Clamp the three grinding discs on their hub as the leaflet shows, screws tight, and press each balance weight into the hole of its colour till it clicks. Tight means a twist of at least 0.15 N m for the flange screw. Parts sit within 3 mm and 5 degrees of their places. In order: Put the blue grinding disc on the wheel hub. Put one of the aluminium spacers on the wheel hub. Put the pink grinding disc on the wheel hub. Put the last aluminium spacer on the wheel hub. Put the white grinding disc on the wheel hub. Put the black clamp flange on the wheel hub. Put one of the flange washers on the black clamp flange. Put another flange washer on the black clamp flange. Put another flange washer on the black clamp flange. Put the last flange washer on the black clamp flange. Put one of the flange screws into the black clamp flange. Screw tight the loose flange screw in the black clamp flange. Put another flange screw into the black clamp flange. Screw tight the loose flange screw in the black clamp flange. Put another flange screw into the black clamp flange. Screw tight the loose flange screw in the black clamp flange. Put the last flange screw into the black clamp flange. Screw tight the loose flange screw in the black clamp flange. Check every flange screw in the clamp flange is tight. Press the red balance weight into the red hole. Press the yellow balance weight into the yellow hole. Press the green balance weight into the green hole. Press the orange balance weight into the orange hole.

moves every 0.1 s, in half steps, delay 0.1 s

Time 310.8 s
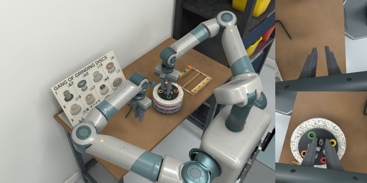C547 R532789517500600500414500551022e606701553 L495785469500600500572500430022e444727401

R501486507500448500500e502502501
R501494512501424498500e502512505
R500498513501412498500e503520508
R500498513500404500500e504524509
R502498514500402500500e505520507
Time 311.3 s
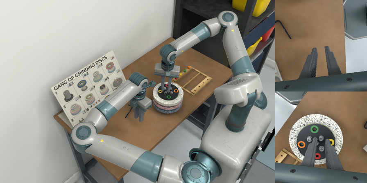C547 R532787520500600500400500507022e608702554 L495785469500600500572500430022e444727401

R502498514500402500500
R501498516500402500500
R501498516500404500500
R500498513502406501500
R501500512502416501500e503512504
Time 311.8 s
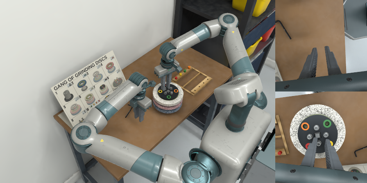C547 R532787523500600500417500444022e609706556 L495785469500600500572500430022e444727401

R500500509502430501500
R501502507500452500500
R501506503500472500500
R500512500
R501514498
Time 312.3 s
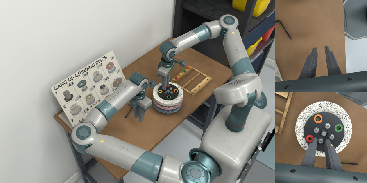C547 R532787526500600500453500412022e610708556 L495785468500600500572500430022e444727401

R501510498
R501504498500500500478
hold
hold
hold
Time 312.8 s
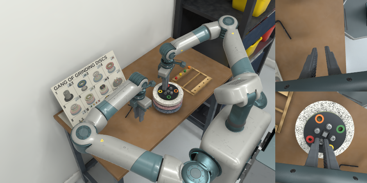C547 R532790526500600500454500411012e610710557 L495785469500600500572500430022e444727401

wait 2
R500498496500522500500
R500500496500542500500
R500500496500558500500
R500500496500564500500
R500500496500564500500e493490496
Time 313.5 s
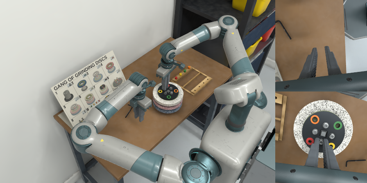C547 R532790526500600500434500424011e610709557 L495785469500600500572500430022e444727401

R500500496500564500500
R500498496500564500500
R500498496500564500500
R500498496500564500500
R499498497500566500500
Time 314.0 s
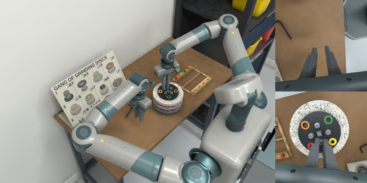C547 R532790526500600500407500463010e610707556 L495785469500600500572500430022e444727401

R499498497500566500500e495490497
R499498497500566500500
R499498497500566500500
R497498496502566501500
R499498497502566501500
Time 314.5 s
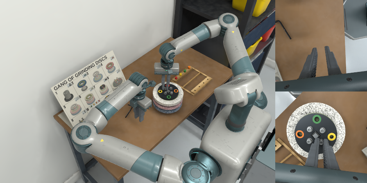C547 R532790526501600500400501510012e610705556 L495785469500600500572500430022e444727401

R499498497501562503500
R499498497499544502500e497492496
hold
hold
hold
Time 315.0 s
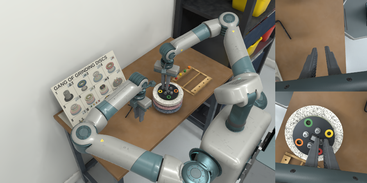C547 R532790526500600500409500542012e610704555 L495785469500600500572500430022e444727401

hold
R499498497500500500510
hold
hold
hold
